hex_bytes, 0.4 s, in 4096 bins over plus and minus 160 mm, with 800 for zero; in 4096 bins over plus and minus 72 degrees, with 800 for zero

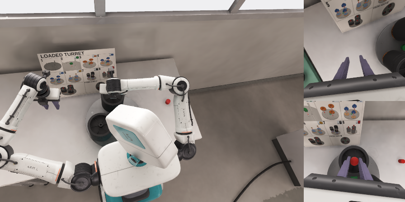R -22 985 499, -2 94 35, 100 0 7, 32. L -322 992 390, 0 100 0, 100 0 7, 41. Base. Camera 1196, 19 89 42, 98 -20 0

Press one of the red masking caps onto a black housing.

7A1804922800800800FFF800800800800800800ADF800800800
